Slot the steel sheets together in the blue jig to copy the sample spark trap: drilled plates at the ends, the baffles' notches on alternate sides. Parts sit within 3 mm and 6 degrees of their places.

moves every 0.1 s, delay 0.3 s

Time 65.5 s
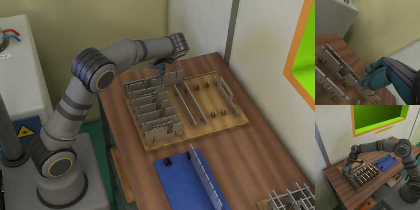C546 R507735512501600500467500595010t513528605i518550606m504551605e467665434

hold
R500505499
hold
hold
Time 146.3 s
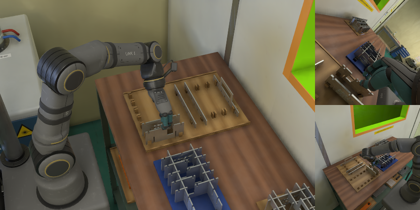C546 R509733452500600500532500405010t513528604i518551605m504550605e450654422

R501509499
R501514499
R500517499
R500516499
R500515499
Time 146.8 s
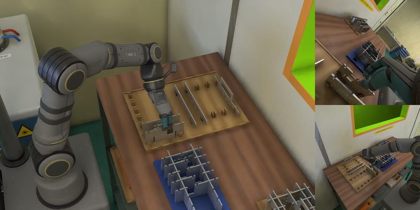C546 R509734452500600500532500405010t513528604i518551605m504550605e451655422

hold
R501506500
hold
hold
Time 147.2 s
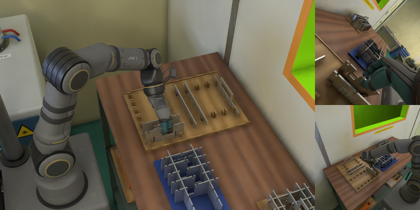C546 R509739452500600499532500405010t513528604i518551605m504550605e452655423

hold
hold
Rt500505500i500496500m499495500
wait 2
Rt500505500i500496500m500495500
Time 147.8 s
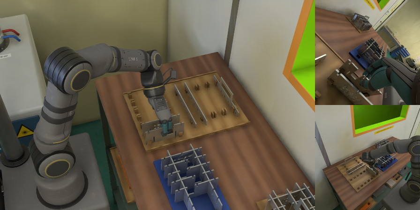C546 R509740452500600500532500405010t513528604i518551605m504550605e453656423

Rt500501500i500496500m500499500
Rt500499500i500496501
Rt500504499i500499500m501498499
Rt501509497i500498498m501496498
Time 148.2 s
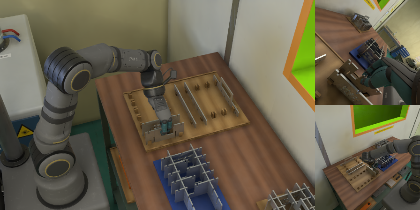C546 R509740452500600500532500405001t513532605i518547605m503546606e453656423

Rt501513496i500495497m501495498
Rt501513495m500495498
Rt501512496i499494498
R501499499t501511496
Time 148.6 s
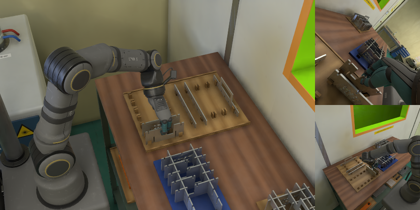C546 R509740452500600500532500405000t513533605i518545606m504545606e453656423

R501498499
R501497499
R500492499
R500485500
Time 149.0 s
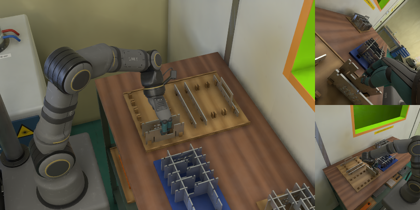C546 R509740452500600500532500405000t513534604i517545605m503545606e453656423

R500476500
R501468500
R500462499
R500461499
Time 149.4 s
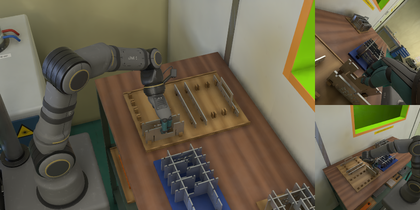C546 R509738452500600500532500405000t513534604i517545605m503545606e452655423

R500466499
R501473499
R501482499
R501489500
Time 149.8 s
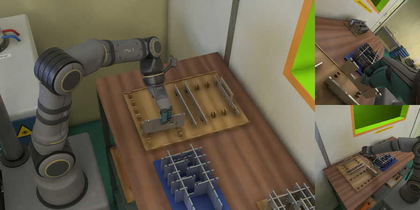C546 R509727452500600500532500405000t513534604i517545605m503545606e449654421

hold
hold
hold
hold
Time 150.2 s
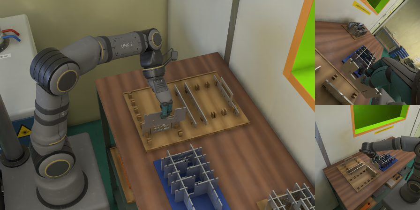C546 R509721452500600500532500405000t513534604i517545605m503545606e447653420

R503495493
R506492486499500500500
R511490474499499500500
R515491463
R519494452499498499500
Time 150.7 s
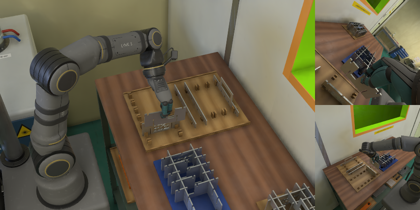C546 R509721451500600500532500405000t513534604i517545605m503545606e447653420

R522496444498497499500
R524498439
R525498437498497499500
R525499436498497499500
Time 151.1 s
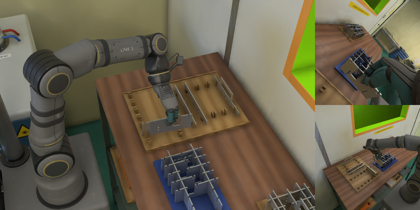C546 R514718438500600498534498406000t513534604i517545605m503545606e442652416

R525499436498497499500
R525500436498497499500
R525501437498497499500
R523503441498497499500
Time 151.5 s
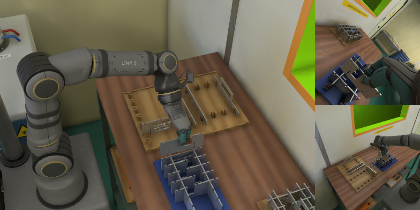C546 R521718421501600497536497407000t513534604i517545605m503545606e440652414

R521506448
R516510459499498499500
R512512471
R507510483
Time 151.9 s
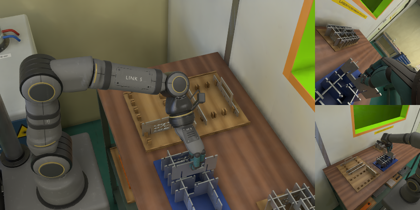C546 R528719402502600495539495408000t513534604i517545605m503545606e440652412

R504506491
hold
hold
hold
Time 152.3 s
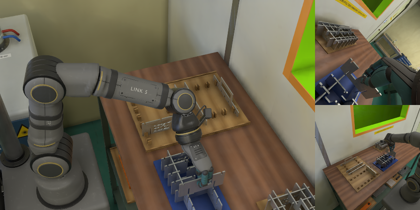C546 R532722393502600495541494409000t513534604i517545605m503545606e443652412

Rt500510496i500493497
hold
R500500501499499500500
R500501502499498500500
R500502502
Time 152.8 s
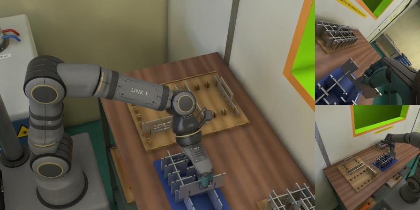C546 R532722393503600495541494409000t513534604i517545605m503545606e444652412

R500502501
R500503500
R500504500
R501505500
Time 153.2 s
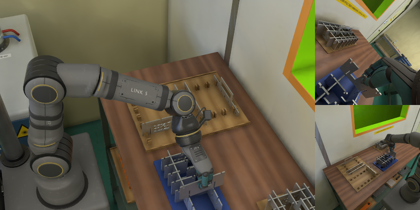C546 R532723393503600494542493409000t513534604i518545605m503544606e443652412

R501506500
hold
hold
hold
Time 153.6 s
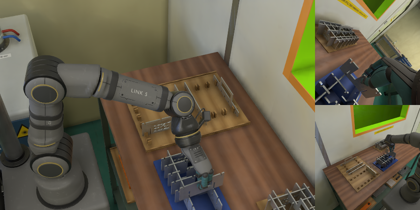C546 R532724393503600494542493410000t513534604i518545605m503544606e444652412

hold
R500503499499502500500
R500506499499504500500
R500510499
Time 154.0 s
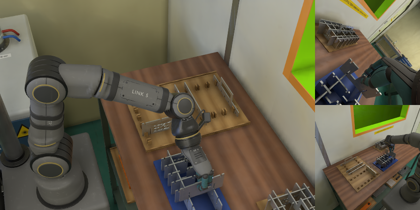C546 R532725393503600494542493410000t513534604i518545605m503544606e444652412

R501512499
R501516500
R501519500
R500522500
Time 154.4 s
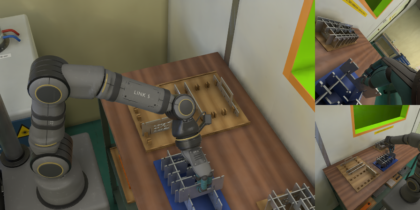C546 R532728393502600493539492408000t513534604i518545605m503544606e446653412

R500523500
R500521500
R500517500
hold
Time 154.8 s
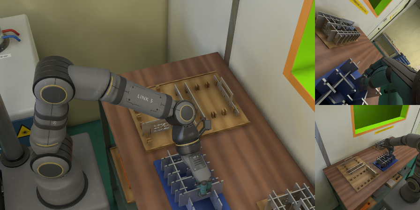C546 R532734393502600493539492408000t513534604i518545605m503544606e449653412

Rt501510497m500495497
hold
hold
R501501500t500508497i500495498m501496498
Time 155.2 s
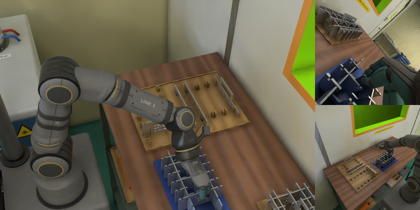C546 R532738393502600493539492408000t513534604i518545605m503544606e451654412

Rt500503499i500498499m500499499
Rt500499500i500501500m500501500
Rt500499500i500501500m500501500
Rt500498500i500502500m500502500
Rt500498500i500502500m500503500
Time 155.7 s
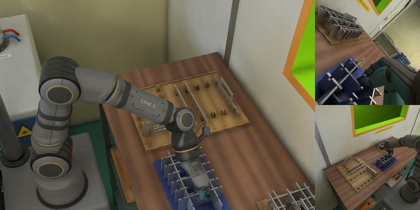C546 R532739393503600493539492408000t513533605i518546605m503545605e451654413

Rt500496500i500504500m500504500
Ri500503500m500504500
hold
hold
R500498499
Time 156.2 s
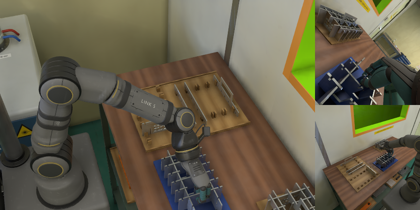C546 R532739393503600493539492408006t513530605i518549605m503549605e451654413

R500490499
R500481501
R497472508
R493468518501501500500
R487472535
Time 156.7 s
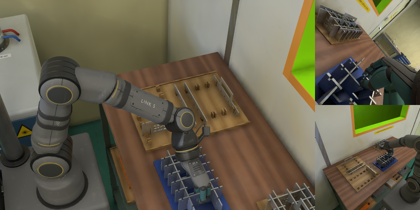C546 R532738393502600493539492408010t512528605i518550605m503551605e451654412

R482480550502502501500
R477489562502502501500
R475495567502502502500
R474499569502502502500
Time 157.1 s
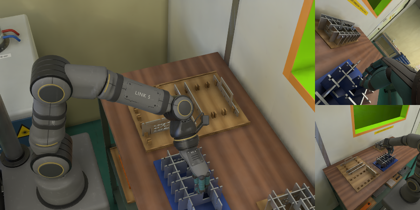C546 R530729399503600494538493408010t512528605i518550605m503551605e444652413

R474500570502502502500
R474501570503502501500
R474500570503502501500
R474501570503503501500
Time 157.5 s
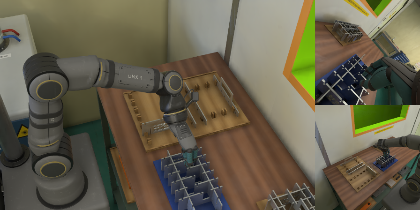C546 R523727417502600495537495407010t512528605i518550605m503551605e443652414

R474502569
R476505564502502501500
R478509557502502501500
R484514542
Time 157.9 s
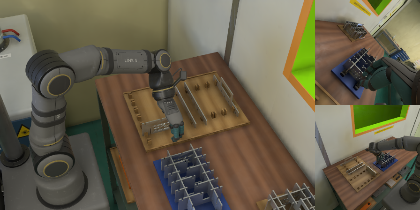C546 R515727438501600498535497406010t512528605i518550605m503551605e445653418

R489518528
R494515515
hold
hold
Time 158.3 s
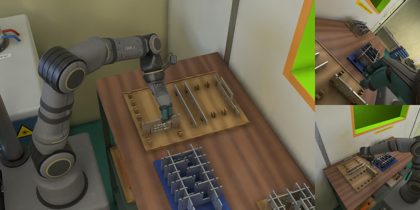C546 R508729457501600499532499405010t512528605i518550605m503551605e451655424

hold
R501500499
hold
R501500499
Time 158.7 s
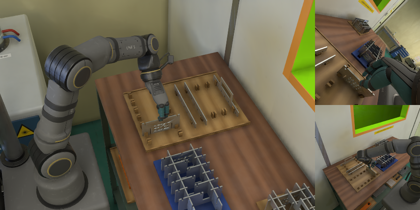C546 R507733461500600500532499405010t512528605i518550605m503551605e453656426

R501504499
R502508499
R502513499e507502500
R501516499
R501516499
R500514499
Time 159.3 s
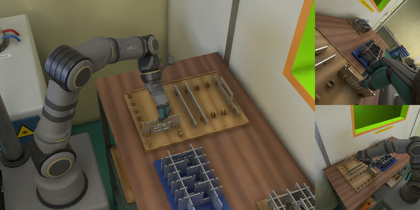C546 R507734461500600500532500405010t512528605i518550605m503551605e453656426

R500510499
hold
hold
hold
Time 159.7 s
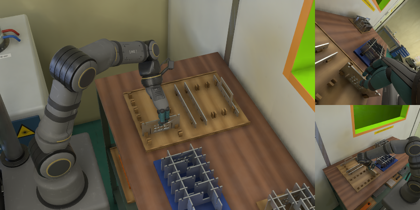C546 R507739460500600500532500405010t512528605i518550605m503551605e456657427

hold
Rt500504500i500498500m500497500
Rt500506500i500496500m500495500
Rt500506500
Rt500506500i500495500m500495500
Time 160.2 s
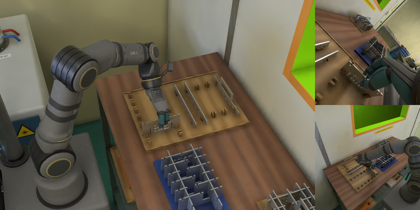C546 R507740460500600500532500405009t512528605i518550605m503550605e456657427

Rt500505500i500495500m500495500
Rt500501499i500495500m501499499
R501499500t501506498i499498499m501498499
R501498500t501511496i499497498m501498498
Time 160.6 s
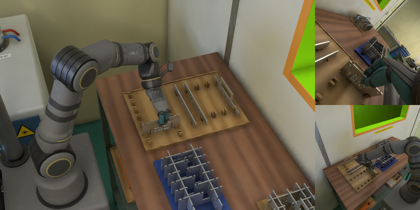C546 R507740460500600500532500405001t512533605i518546605m503546606e456657427

R501495500t502515495i499495497m500496498
R501489499
R500481499i499493497m500495498
R500472499t501512496
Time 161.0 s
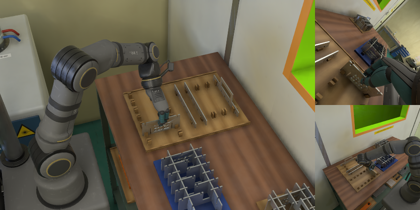C546 R507740460500600500532500405000t513534605i518545606m504546606e456657427

R500465499
R500461499
R501462499
R501469499
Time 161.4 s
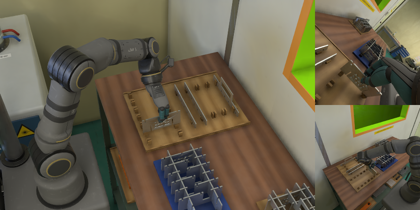C546 R507734460500600500532500405000t513535605i517546605m503546606e455657426

R501477499
R500486500
hold
R500496500
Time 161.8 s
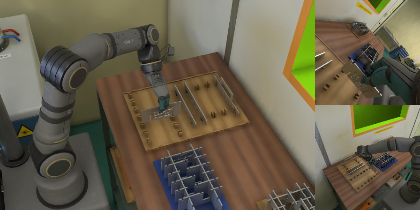C546 R507723460500600500532500405000t513535605i517546605m503545606e451655424

hold
hold
R501499499
R501499498
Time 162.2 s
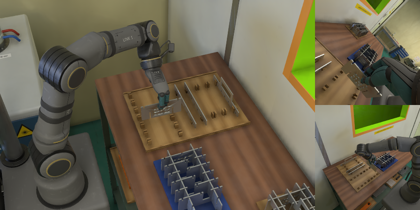C546 R507721460500600500532500405000t513535605i517546605m503545606e450655424

R503495493
R506491486
R511489473500499501500
R516490461
R521493448
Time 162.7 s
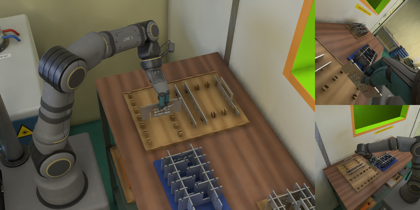C546 R507720460500600500532500405000t513535605i517546605m503545606e450654423

R524495440499499501500
R526497434499498501500
R526498432
R527499431499498500500
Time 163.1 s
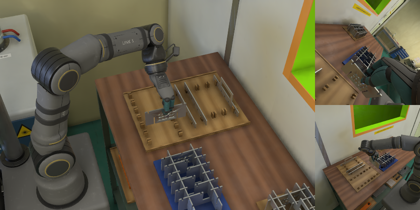C546 R511718450500600500533500406000t513535605i517546605m503545606e447653420

R527499431498498500500
R527499430
R527499430
R526500430499499501500
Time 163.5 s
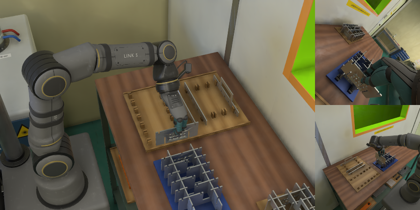C546 R519717430498600499535500406000t513535605i517546605m503545606e442652415

R526501432499498501500
R525503436t500511495
R522506443
R517511456499499500500
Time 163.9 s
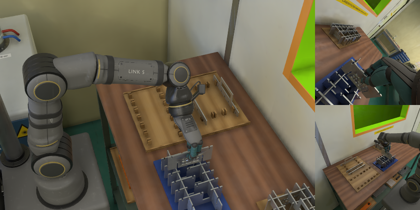C546 R527717409498600498536499407000t513535605i517546605m503545606e443652413

R512514469
R508512482
hold
hold
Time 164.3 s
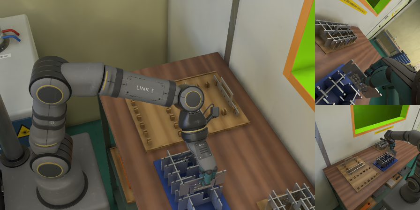C546 R534719391497600497538499407000t512535604i517546605m503545606e447653412

hold
hold
R500500501497500499500
R500501501495501499500
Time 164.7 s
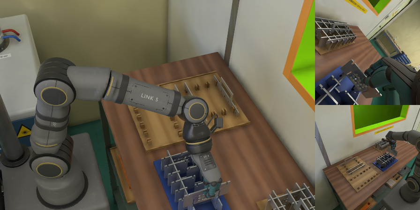C546 R536722387497600497538498407000t512534604i517546605m503545606e449653411

R499502501
R500503501
R500504500
R500504500
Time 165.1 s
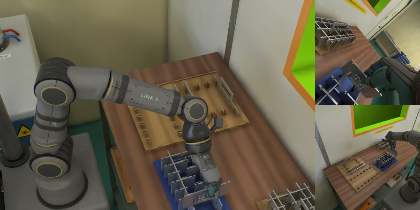C546 R536723387498600494538495407000t512534604i517546605m503545606e449653411

R500505500
R500505500
hold
hold
